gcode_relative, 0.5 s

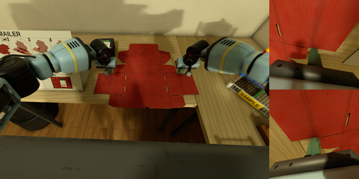R 673 -265 814, 28 0 -96, -2 100 -1, 0. L 660 180 814, 28 1 -96, -2 100 1, 0. Base. Head 2 56. Camera 169 3 1333, 56 2 -83, 4 -100 0

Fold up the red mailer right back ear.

T1 G91 G1 X-56.4 Y10.0 Z-0.4 A0.2 B3.5 C-1.0 S0.3
T2 G91 G1 X-51.4 Y9.7 Z-1.3 A-0.5 B3.2 C-0.5 S0.1
